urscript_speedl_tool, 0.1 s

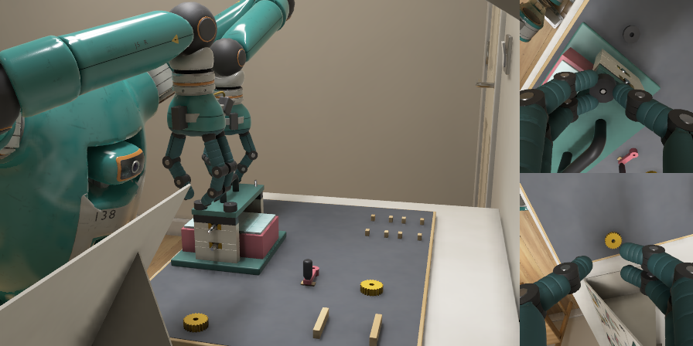R -95 275 886, 0 100 0, 86 0 -51, 24, tips 0 -21 146, 12 20 146, -12 20 147. L -67 344 1209, 0 100 0, 94 0 33, 12, tips 0 14 144, 12 -15 146, -12 -14 146. Base. Camera 1285, -1 27 96, 100 2 0

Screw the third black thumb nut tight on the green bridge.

speedl(in_tool([0.000, 0.000, 0.000, 0.00, 0.00, 0.00]), a=5) # right
rq_move(205) # right
set_thumb([0.000, 0.000, 0.000]) # right
set_index([0.000, 0.000, 0.000]) # right
set_middle([0.000, 0.000, 0.000]) # right
speedl(in_tool([-0.004, 0.002, 0.000, 0.07, 0.02, 1.89]), a=5) # left
rq_move(255) # left
set_thumb([0.000, 0.000, 0.000]) # left
set_index([0.000, 0.000, 0.000]) # left
set_middle([0.000, 0.000, 0.000]) # left
set_base([0.000, 0.000, 0.00])
